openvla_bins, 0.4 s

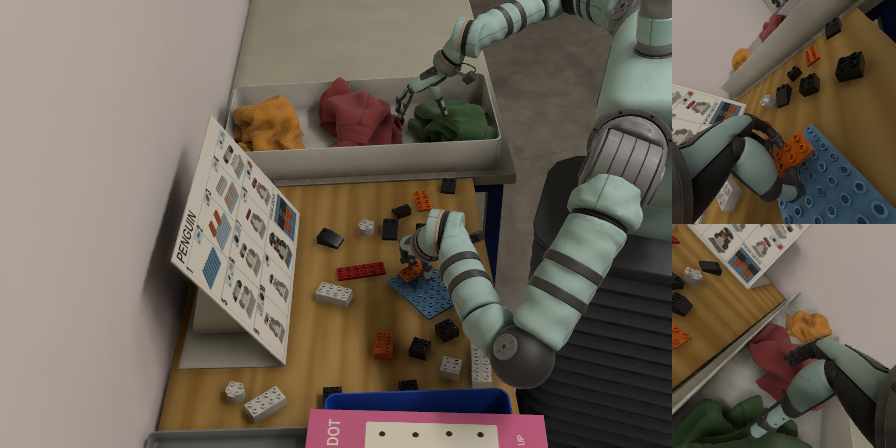R 195 -249 1761, 8 76 64, -100 2 10, 81, tips 13 -10 103, 18 89 104, 3 90 105. L 153 93 1514, 7 76 65, 56 51 -65, 17, tips 14 -19 91, 16 -58 92, 5 -38 53. Base. Camera 1083, -7 -76 -65

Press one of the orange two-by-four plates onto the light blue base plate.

128 128 128 128 128 128 255 128 128 128 128 128 128 128 128 128 128 136 134 127 121 122 4 128 128 128 128 128 128 128 128 128 128 128 128
